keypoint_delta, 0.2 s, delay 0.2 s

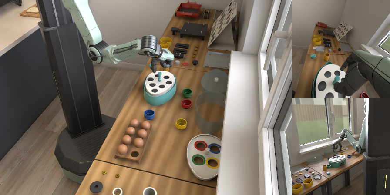R 60 791 1225, -13 97 22, 79 -3 61, 29, tips 19 23 148, 20 90 150, 8 52 89, -13 48 79. Base. Camera 957, -1 63 78, 100 1 0

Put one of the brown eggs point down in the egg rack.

R450477413511505501535506474t500498500i499502500m500500500r500500499 B500500500
